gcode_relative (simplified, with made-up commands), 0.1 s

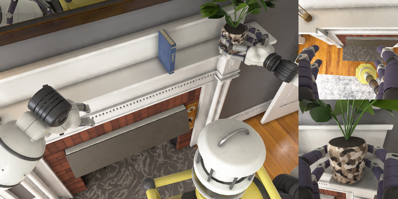R 789 -414 1381, 94 32 -9, 32 -95 0, 120, tips 29 -76 235, 29 70 235, -29 70 235, -29 -76 235. L 426 497 1427, 43 16 -89, 19 -98 -8, 202, tips 29 116 235, 29 -117 234, -29 -117 234, -29 117 234. Camera -189 274 2287, 60 -13 -79, -24 -97 -2

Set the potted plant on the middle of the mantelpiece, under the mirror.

T1 G91 G1 X-4.1 Y-0.2 Z3.0 A0.0 B0.0 C0.0 S105.5
